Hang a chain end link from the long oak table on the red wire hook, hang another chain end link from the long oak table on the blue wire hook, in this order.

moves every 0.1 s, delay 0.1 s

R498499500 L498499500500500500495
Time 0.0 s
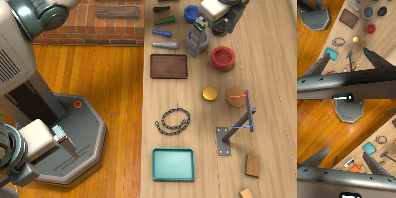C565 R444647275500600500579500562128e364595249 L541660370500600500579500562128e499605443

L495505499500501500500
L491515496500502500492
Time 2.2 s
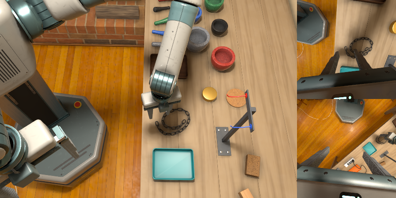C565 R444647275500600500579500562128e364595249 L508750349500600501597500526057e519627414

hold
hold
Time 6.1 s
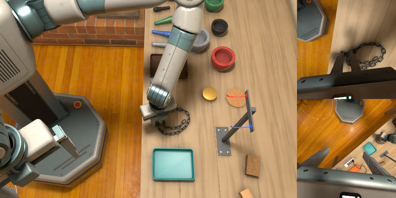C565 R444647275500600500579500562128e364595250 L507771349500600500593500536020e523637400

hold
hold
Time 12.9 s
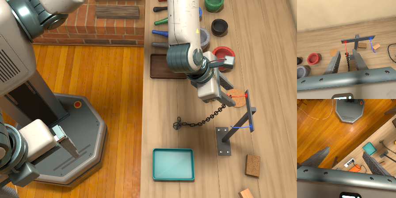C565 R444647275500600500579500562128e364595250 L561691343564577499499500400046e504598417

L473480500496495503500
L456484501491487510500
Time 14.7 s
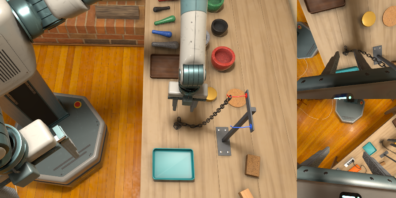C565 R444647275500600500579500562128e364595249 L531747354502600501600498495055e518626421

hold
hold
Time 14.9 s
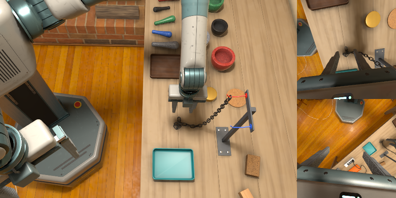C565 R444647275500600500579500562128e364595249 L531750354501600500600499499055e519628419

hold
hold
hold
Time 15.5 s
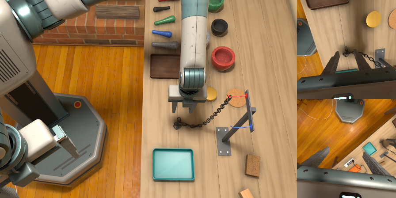C565 R444647275500600500579500562128e364595249 L531751354501600500600499499055e519628419

L497538498500504501500
L498545497500504501500
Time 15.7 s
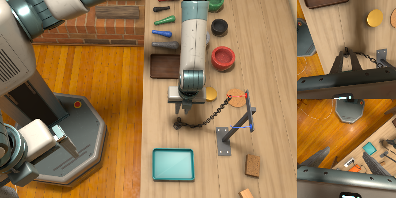C565 R444647275500600500579500562128e364595249 L531755354500600500600500497025e519630418

L498542498500503500500
L498534499
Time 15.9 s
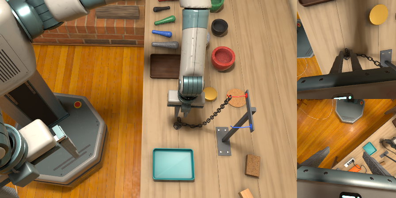C565 R444647275500600500579500562128e364595249 L530762354499600501600501495025e521633414

L498524500
L498517500
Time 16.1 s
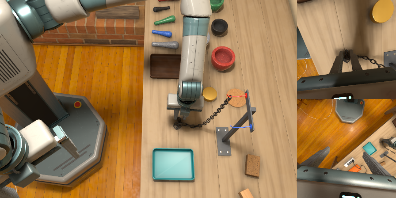C565 R444647275500600500579500562128e364595249 L530768354499600501600501494025e522636410

L499510500
hold
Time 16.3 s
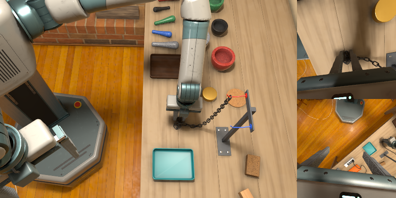C565 R444647275500600500579500562128e364595249 L530771354500600501600501494025e523638409

hold
hold
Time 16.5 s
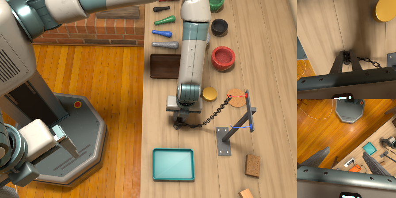C565 R444647275500600500579500562128e364595249 L530771353500600500600500494025e523638408

hold
L498499501500500500475
hold
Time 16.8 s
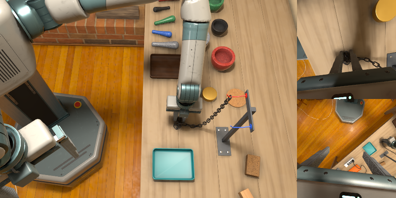C565 R444647275500600500579500562128e364595249 L530771353500600500600500494025e523638408

hold
hold
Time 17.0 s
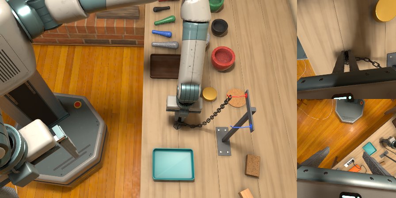C565 R444647275500600500579500562128e364595249 L530771353500600500600500494014e523638408

L499493500500501499500
L499482500500503498500
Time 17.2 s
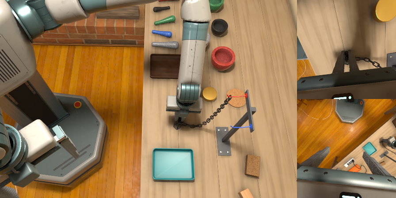C565 R444647275500600500579500562128e364595249 L530771354500600500600500494014e523638408

L500465498500506496500
L502449495500510493500
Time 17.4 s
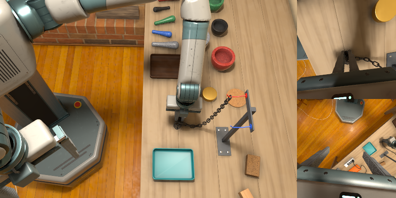C565 R444647275500600500579500562128e364595249 L530770354500600500600500493014e523638409

L504437491501515491500
L506432485502521489500
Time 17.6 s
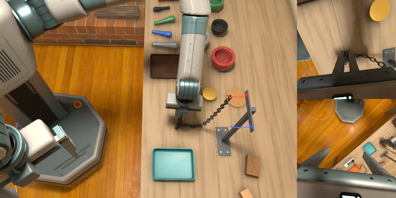C565 R444647275500600500579500562128e364595249 L531763353503600500599497489014e521633411

L508430479504526488500
L510431473505531486500
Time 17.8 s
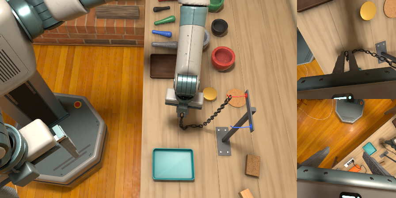C565 R444647276500600500579500562128e364595249 L532753351509600499597491479014e519627413

L512432469506533485500
L512433467508534485500
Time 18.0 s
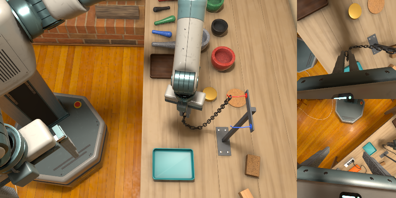C565 R444647275500600500579500562128e364595249 L534742347516599500592485464014e517620412

L513433467509534485500e482461477
L512433467511534485500e485469481
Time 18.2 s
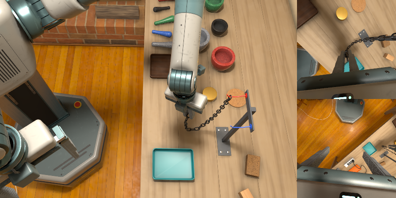C565 R444647275500600500579500562128e364595249 L536732342524597500582480447014e514613409

L513433467512534485500e487476485
L513433466513534485500e490482487
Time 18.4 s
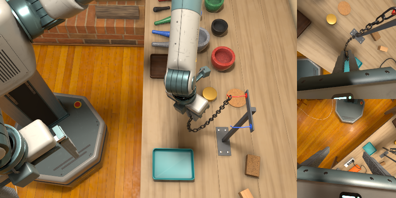C565 R444647275500600500579500562128e364595250 L538722337531595500569477431014e511607406

L514433467514533484500e492486486
L514433467516532484500e495491486
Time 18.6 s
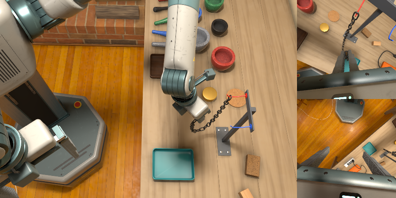C565 R444647275500600500579500562128e364595250 L540712332539592500553478418014e510604404

L517437469517531484500e497495485
L523442471518530483500e499499484
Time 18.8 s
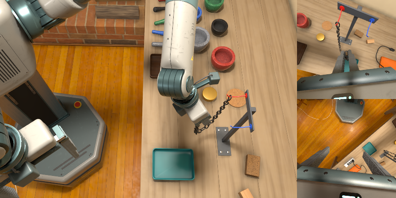C565 R444647275500600500579500562128e364595250 L543701327546589500536481409014e508602403

L528455478516526484500e499499485
L530469485513520486500e502503488
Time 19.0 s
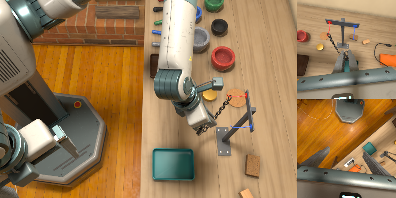C565 R444647275500600500579500562128e364595250 L546692322553585500519488403014e508601401

L525483492509513489500e504506492
L516492497
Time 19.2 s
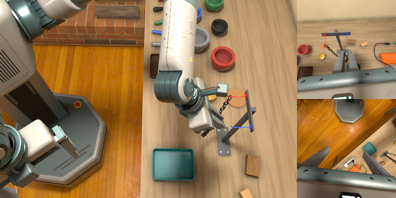C565 R444647275500600500579500562128e364595250 L551686319560580499505495400014e508601399

hold
hold
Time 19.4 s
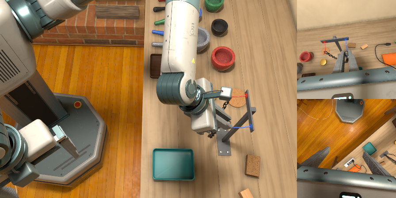C565 R444647275500600500579500562128e364595250 L555685318563577499500499400014e509602399

hold
hold
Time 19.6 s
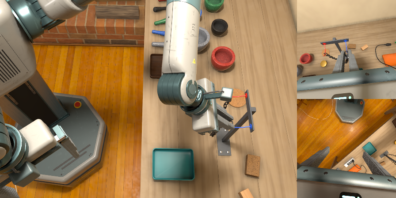C565 R444647275500600500579500562128e364595250 L555684318564577499499500400014e509603399

hold
hold
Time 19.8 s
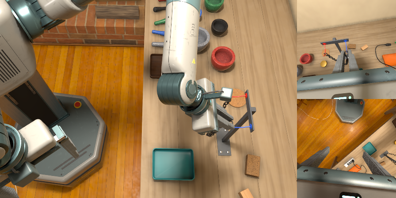C565 R444647275500600500579500562128e364595250 L555684318564577499499499400014e509603399

hold
hold
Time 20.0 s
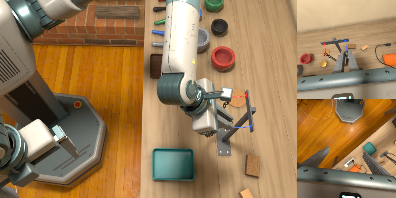C565 R444647275500600500579500562128e364595250 L555684318564577499499499400014e509603399

L501504499501501500500
L505510499
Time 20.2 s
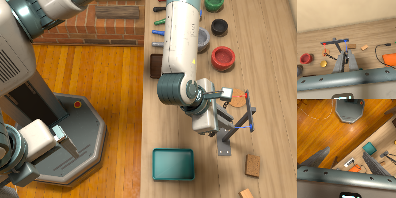C565 R444647275500600500579500562128e364595250 L555684318564577499499499400014e509603399

L508514499
L508515500
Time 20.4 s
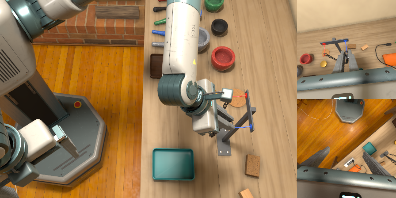C565 R444647275500600500579500562128e364595250 L556685318564577499499500400014e509603398

L508514500
L507512501
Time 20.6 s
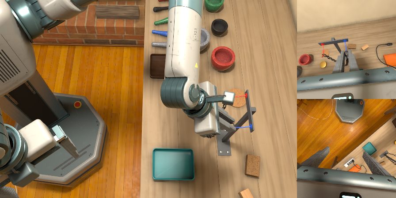C565 R444647275500600500579500562128e364595250 L558688317564577499498500400014e510604397

L504508501
L502504500
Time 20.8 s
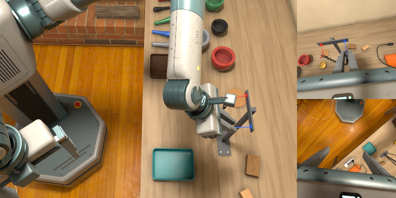C565 R444647275500600500579500562128e364595250 L559690317564577499498500400014e511605397

L500501500
hold
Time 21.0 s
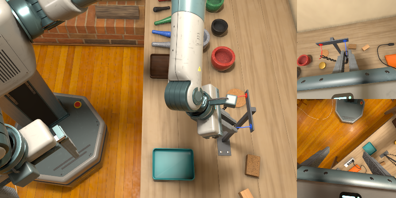C565 R444647275500600500579500562128e364595250 L560692317564577499498500400014e511606397

hold
hold
